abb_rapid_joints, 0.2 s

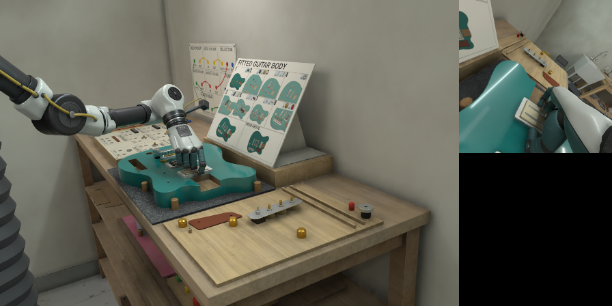R joints 36 6 49 -30 -101 113, 491 -392 888, -1 -1 -100, -48 -88 1, 29, tips 15 17 107, 16 77 108, 6 45 62, -10 43 56, -22 42 51. Torso joints 457. Base. Camera -340 -1070 1272, 79 53 -30, 54 -84 -7
MoveAbsJ [36.3,5.8,49.0,-30.0,-101.3,113.0], vmax, fine, tool0;
g_MoveTo 28.8;
Set_thumb [15.3,17.4,106.8];
Set_index [16.0,77.0,107.8];
Set_middle [6.3,45.4,62.3];
Set_ring [-10.5,42.5,56.2];
Set_little [-21.9,42.3,51.2];
Set_torso [456.7];
Set_base [0.0,0.0,0.0];

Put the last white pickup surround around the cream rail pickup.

g_MoveTo 32.4;
Set_thumb [14.6,14.7,108.5];
Set_index [15.7,78.2,108.1];
Set_middle [6.3,45.4,63.3];
Set_ring [-9.8,41.9,56.9];
Set_little [-21.5,42.3,51.1];
Set_base [0.1,-0.1,0.0];
